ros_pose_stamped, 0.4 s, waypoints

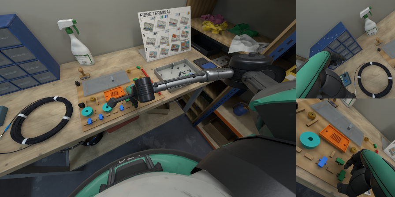R 377 -42 939, -1 1 -100, 99 17 -1, 24, tips 15 20 124, 15 73 126, 6 44 75, -10 41 66, -22 39 60. L 361 378 1301, 0 -1 -100, -99 -16 0, 96, tips 15 12 123, 21 -106 124, 4 -106 125, -13 -107 122, -28 -104 102. Base. Head -18 52. Camera 95 -23 1364, 54 -19 -82, -30 -95 2
right_pose: {position: {x: 0.3771, y: -0.0416, z: 0.9388}, orientation: {x: -0.645, y: -0.764, z: 0.002, w: 0.007}}
right_gripper: {position: 0.0235}
right_thumb: {thumb_x: 0.0149, thumb_y: 0.0200, thumb_z: 0.1243}
right_index: {index_x: 0.0154, index_y: 0.0735, index_z: 0.1255}
right_middle: {middle_x: 0.0063, middle_y: 0.0435, middle_z: 0.0745}
right_ring: {ring_x: -0.0098, ring_y: 0.0406, ring_z: 0.0661}
right_little: {little_x: -0.0215, little_y: 0.0394, little_z: 0.0596}
left_pose: {position: {x: 0.3611, y: 0.3778, z: 1.3015}, orientation: {x: 0.763, y: -0.646, z: 0.003, w: 0.002}}
left_gripper: {position: 0.0960}
left_thumb: {thumb_x: 0.0151, thumb_y: 0.0120, thumb_z: 0.1231}
left_index: {index_x: 0.0211, index_y: -0.1057, index_z: 0.1242}
left_middle: {middle_x: 0.0040, middle_y: -0.1062, middle_z: 0.1253}
left_ring: {ring_x: -0.0125, ring_y: -0.1069, ring_z: 0.1215}
left_little: {little_x: -0.0281, little_y: -0.1044, little_z: 0.1022}
base: {forward: 0.0000, left: 0.0000, turn_left: 0.000}
head: {pan: -0.307, tilt: 0.906}

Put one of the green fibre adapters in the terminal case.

right_pose: {position: {x: 0.3773, y: -0.0416, z: 0.9305}, orientation: {x: -0.646, y: -0.763, z: 0.001, w: 0.007}}
right_thumb: {thumb_x: 0.0150, thumb_y: 0.0214, thumb_z: 0.1243}
right_index: {index_x: 0.0153, index_y: 0.0721, index_z: 0.1255}
right_middle: {middle_x: 0.0063, middle_y: 0.0435, middle_z: 0.0747}
right_little: {little_x: -0.0214, little_y: 0.0395, little_z: 0.0597}
left_pose: {position: {x: 0.3610, y: 0.3779, z: 1.3015}, orientation: {x: 0.763, y: -0.647, z: 0.003, w: 0.002}}
base: {forward: 0.0002, left: 0.0000, turn_left: 0.000}
